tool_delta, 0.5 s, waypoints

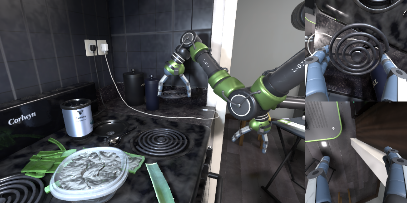R 472 494 789, -27 96 11, -88 -29 36, 126, tips 0 -75 146, 12 74 147, -12 74 147. L 93 220 800, 0 100 0, -100 0 9, 118, tips 0 68 146, 12 -67 147, -12 -67 147. Camera 1254, -1 31 95, 100 3 0

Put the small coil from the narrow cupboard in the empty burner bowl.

R500500500i500500500m500500500 L576572492501501495485t500484503i500516503m500513503
